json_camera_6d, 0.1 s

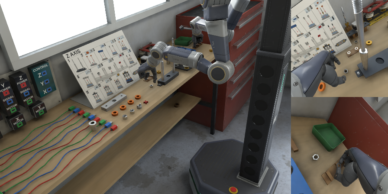R 360 -362 1890, 8 85 52, 24 -52 82, 5, tips 18 32 106, 18 60 108, 7 43 69, -10 40 61, -21 40 55. L 24 -95 1408, 19 77 61, 78 27 -57, 27, tips 15 -18 124, 15 -76 125, 6 -43 74, -10 -40 66, -22 -39 60. Base. Camera 698, -8 -85 -51
{"right": {"position": [0.360, -0.362, 1.890], "rotation": [-0.968, -0.059, 0.245, 0.239, -0.518, 0.821], "gripper": 0.005, "thumb": [0.018, 0.032, 0.106], "index": [0.018, 0.060, 0.108], "middle": [0.007, 0.043, 0.069], "ring": [-0.010, 0.040, 0.061], "little": [-0.021, 0.040, 0.055]}, "left": {"position": [0.024, -0.095, 1.408], "rotation": [0.602, -0.586, 0.542, 0.775, 0.266, -0.573], "gripper": 0.027, "thumb": [0.015, -0.018, 0.124], "index": [0.015, -0.076, 0.125], "middle": [0.006, -0.043, 0.074], "ring": [-0.010, -0.040, 0.066], "little": [-0.022, -0.039, 0.060]}, "base": [0.000, 0.000, 0.000]}

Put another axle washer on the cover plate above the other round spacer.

{"right": {"position": [0.356, -0.365, 1.880], "rotation": [-0.968, -0.060, 0.245, 0.240, -0.516, 0.822], "gripper": 0.000, "thumb": [0.018, 0.034, 0.105], "index": [0.019, 0.055, 0.106], "middle": [0.007, 0.043, 0.067], "ring": [-0.010, 0.040, 0.059], "little": [-0.021, 0.041, 0.054]}, "left": {"position": [0.024, -0.095, 1.408], "rotation": [0.602, -0.586, 0.543, 0.775, 0.266, -0.573], "gripper": 0.027, "thumb": [0.015, -0.018, 0.124], "index": [0.015, -0.076, 0.125], "middle": [0.006, -0.043, 0.073], "ring": [-0.010, -0.040, 0.065], "little": [-0.022, -0.039, 0.060]}, "base": [0.000, 0.000, 0.000]}
